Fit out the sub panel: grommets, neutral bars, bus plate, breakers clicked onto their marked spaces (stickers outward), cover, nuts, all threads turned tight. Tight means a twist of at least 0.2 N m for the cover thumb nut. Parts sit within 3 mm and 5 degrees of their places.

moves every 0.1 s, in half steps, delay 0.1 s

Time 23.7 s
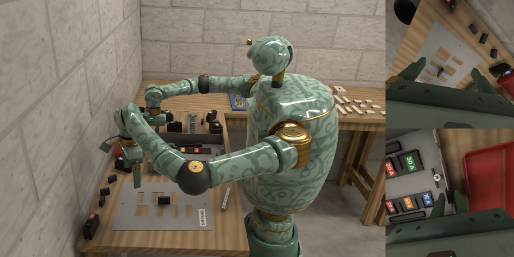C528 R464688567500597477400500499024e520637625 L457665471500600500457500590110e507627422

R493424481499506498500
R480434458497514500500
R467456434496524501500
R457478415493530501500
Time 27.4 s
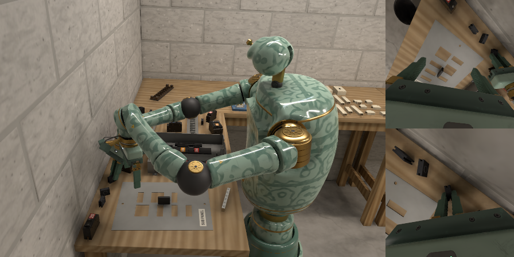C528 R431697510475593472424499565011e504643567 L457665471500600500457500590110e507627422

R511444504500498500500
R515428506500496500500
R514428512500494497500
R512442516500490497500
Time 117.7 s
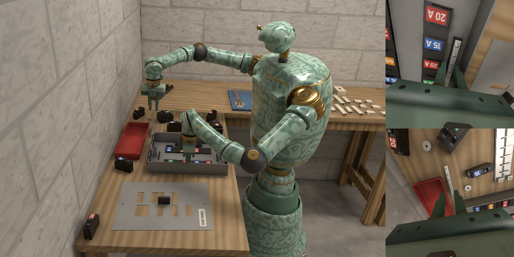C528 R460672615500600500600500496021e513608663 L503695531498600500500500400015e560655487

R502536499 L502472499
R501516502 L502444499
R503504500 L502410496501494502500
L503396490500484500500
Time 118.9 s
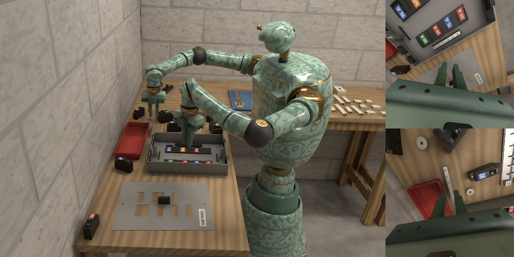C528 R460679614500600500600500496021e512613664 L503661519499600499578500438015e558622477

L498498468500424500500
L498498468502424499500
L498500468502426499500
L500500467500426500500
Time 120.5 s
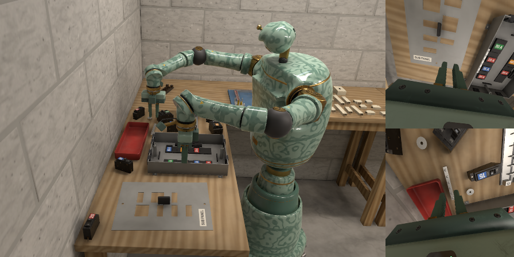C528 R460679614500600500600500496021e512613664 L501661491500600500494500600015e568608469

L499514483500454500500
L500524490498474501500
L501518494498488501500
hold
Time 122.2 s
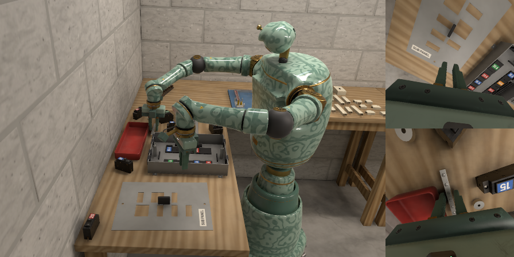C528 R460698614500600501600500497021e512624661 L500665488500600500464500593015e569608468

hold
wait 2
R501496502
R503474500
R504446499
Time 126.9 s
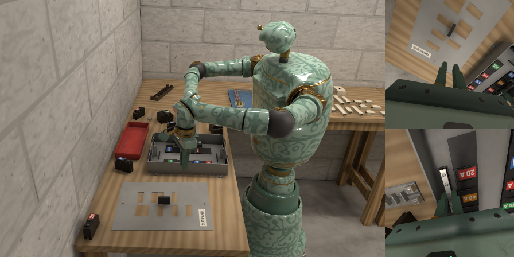C528 R505695582500600500502500400011e511630653 L500665488500600500464500593015e569608468

hold
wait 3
R501496502
R501494502
hold
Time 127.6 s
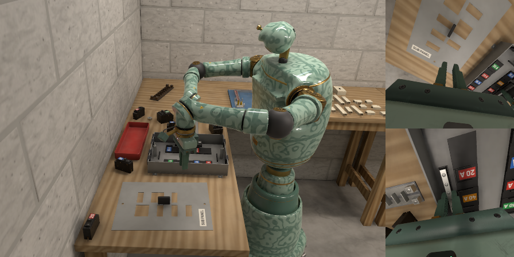C528 R505695582500600500502500400011e511630653 L500665488500600500464500593015e569608468

hold
R501498502
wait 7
R501498502500500500510
R500498500500500500504
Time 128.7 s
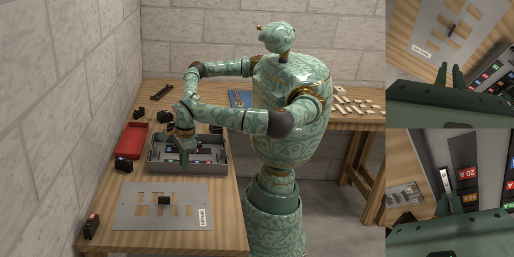C528 R505695582500600500502500400011e511630653 L500665488500600500464500593015e569608468

R502496499
R501494502
hold
hold
R501494502
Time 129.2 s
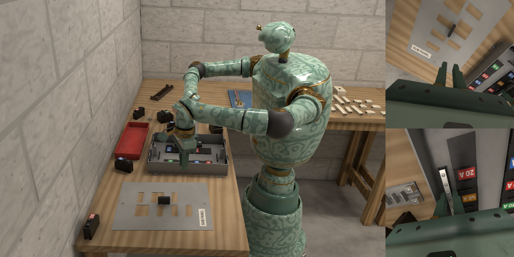C528 R505695582500600500502500400015e511629653 L500665488500600500464500593015e569608468

R501480502
R501456502
R501430512
R504412528
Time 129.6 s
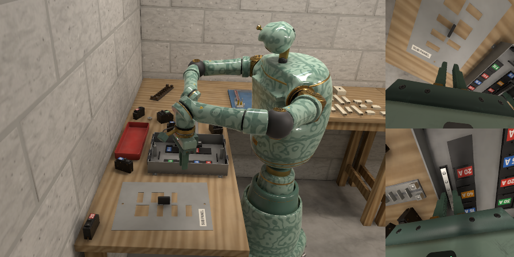C528 R505689582500600500502500400015e511627653 L500665488500600500464500593015e569608468

R504416555
R506436586
R509462609
R509482622
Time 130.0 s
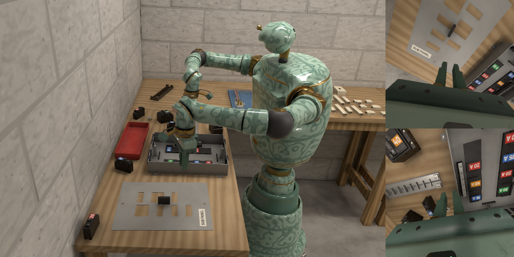C528 R506673596500600500501500400015e512617666 L500665488500600500464500593015e569608468

R508494625
R509498622
R506500606
R506506584
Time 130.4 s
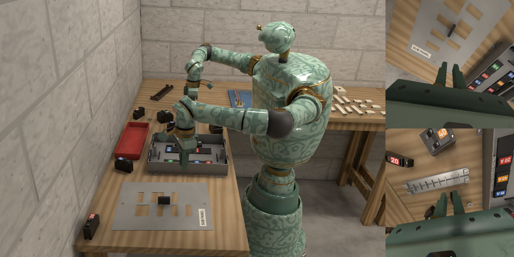C528 R508672622500600500501500400015e523615691 L500665488500600500464500593015e569608468

R504520555
R502534526503502500500
R502534509
R501522502
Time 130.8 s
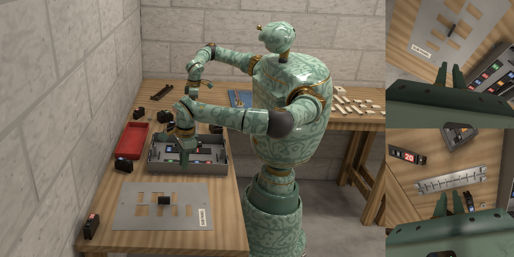C528 R509677632500600500501500400015e531617701 L500665488500600500464500593015e569608468

R501510502
hold
R500500500
hold
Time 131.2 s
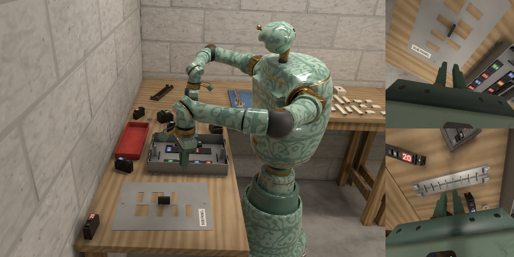C528 R509679632500600501501501400015e531618701 L500665488500600500464500593015e569608468

hold
R503502500500500500525
R504524499500498500500
R504548499
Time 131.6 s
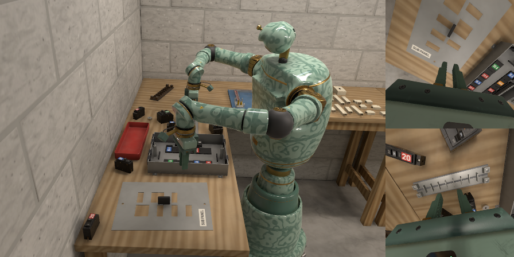C528 R509680632500600501501501400040e530618701 L500665488500600500464500593015e569608468

R504562499
R504568499
R503560500498498501500
R501542502
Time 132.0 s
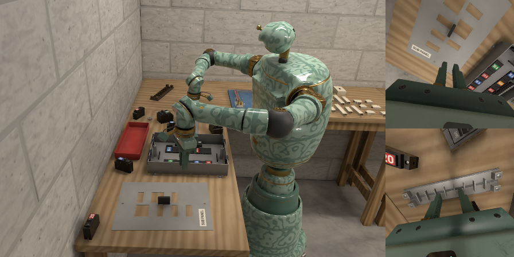C528 R510694632501600501502501400040e530624700 L500665488500600500464500593015e569608468

R501522502500500500500
hold
hold
hold
R500498500500500500460
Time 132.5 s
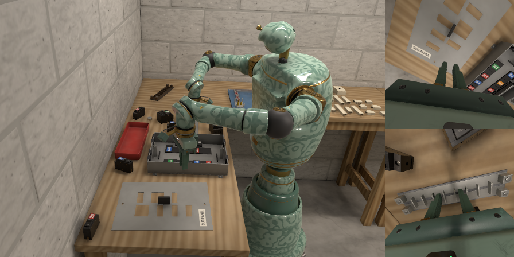C528 R510698632500600500502500400040e530627700 L500665488500600500464500593015e569608468

hold
hold
hold
R502486499
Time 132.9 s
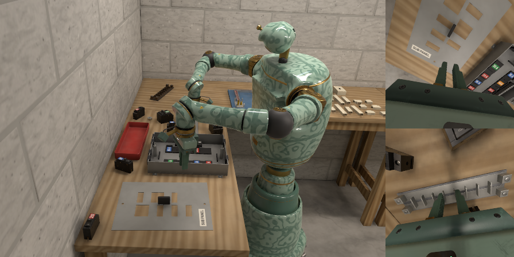C528 R510698632501600500502500400027e530627700 L500665488500600500464500593015e569608468

R502464499
R501434494498496501500
R501406484500492500500
R500398464500480500500e480446478
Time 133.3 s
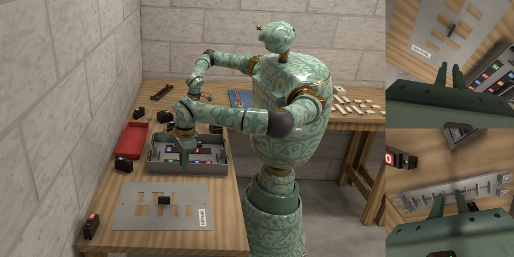C528 R509690631500600500503500400027e530624700 L500665488500600500464500593015e569608468

R499404440500466500500
R498428416500452500500
R496458394500438500500
R495480382500430500500
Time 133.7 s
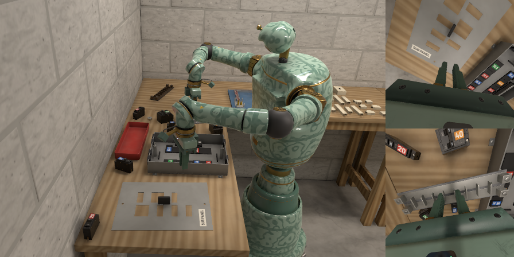C528 R509671619500600501528500404027e523613690 L500665488500600500464500593015e569608468

R496490377498428501500
R496496377498428501500
R496498377498428501500
R494496378498428501500
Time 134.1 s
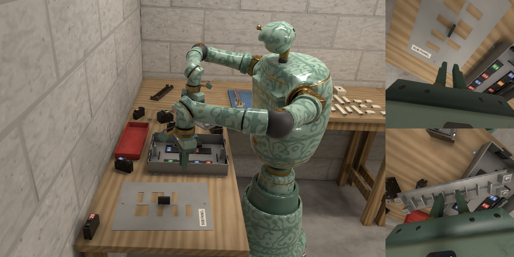C528 R507669593500600501574500432027e513609665 L500665488500600500464500593015e569608468

R497496378498428501500
R497508388498434501500
R496526407498444501500
R495552431497458500500
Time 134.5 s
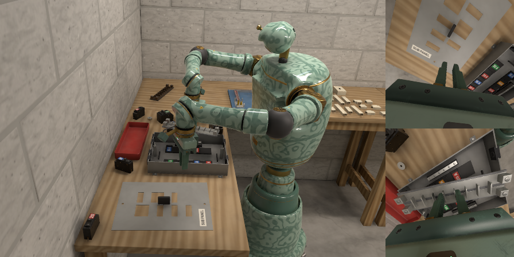C528 R506669567500600501598500479027e512607639 L500665488500600500464500593015e569608468

R495580458498474501500
R498584481498488501500
R499568496498496501500
R500546503
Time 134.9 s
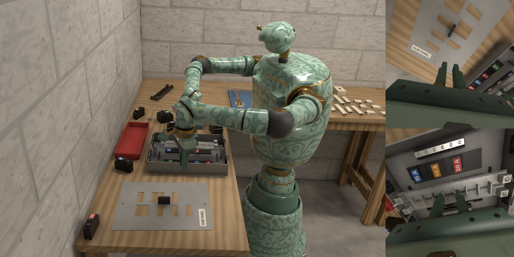C528 R505684557500600501600499502027e514616627 L500665488500600500464500593015e569608468

R501524502
R501510502
hold
hold
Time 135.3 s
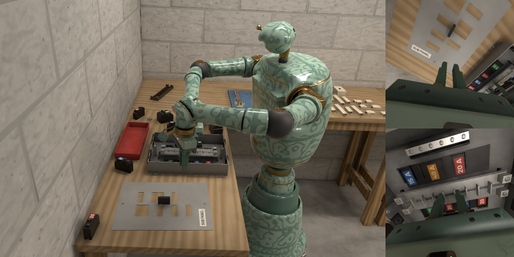C528 R505691557500600500600500502027e514620627 L500665488500600500464500593015e569608468

hold
R500500500
R498504501
R498508501
R498510501
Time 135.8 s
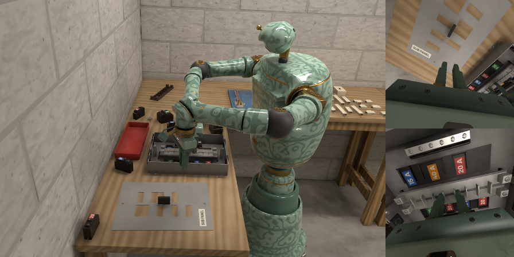C528 R505692557500600500600500502027e514621627 L500665488500600500464500593015e569608468

R500508500
R501508502
R501508502
R501508502
